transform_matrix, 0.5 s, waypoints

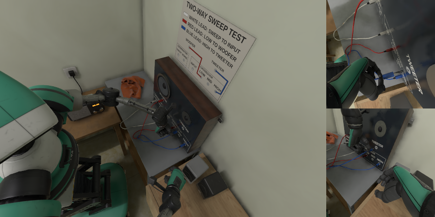R 503 -109 160, -13 36 -92, 82 57 11, 19, tips 15 30 124, 21 64 125, 4 64 125, -12 65 122, -28 67 109. L 573 99 150, 50 -51 -70, 29 -66 69, 0, tips 17 -36 107, 19 -53 108, 7 -45 64, -10 -43 56, -22 -41 51. Base. Camera 368 -275 948, 21 58 -79, 97 -23 8
right matrix: -0.563 0.816 -0.127 0.503 0.740 0.567 0.363 -0.109 0.368 0.111 -0.923 0.160; gripper: 0.019; thumb: 0.015 0.030 0.124; index: 0.021 0.064 0.125; middle: 0.004 0.064 0.125; ring: -0.012 0.065 0.122; little: -0.028 0.067 0.109
left matrix: 0.817 0.294 0.496 0.573 0.549 -0.659 -0.514 0.099 0.176 0.692 -0.700 0.150; gripper: 0.000; thumb: 0.017 -0.036 0.107; index: 0.019 -0.053 0.108; middle: 0.007 -0.045 0.064; ring: -0.010 -0.043 0.056; little: -0.022 -0.041 0.051
base: 0.000 0.000 0.000

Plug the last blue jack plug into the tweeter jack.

right thumb: 0.015 0.029 0.124; index: 0.021 0.064 0.126; middle: 0.004 0.063 0.125
left matrix: 0.814 0.297 0.499 0.592 0.553 -0.658 -0.511 0.103 0.177 0.692 -0.700 0.152; thumb: 0.018 -0.042 0.104; index: 0.020 -0.048 0.105; middle: 0.007 -0.044 0.063; ring: -0.010 -0.042 0.056; little: -0.021 -0.041 0.051
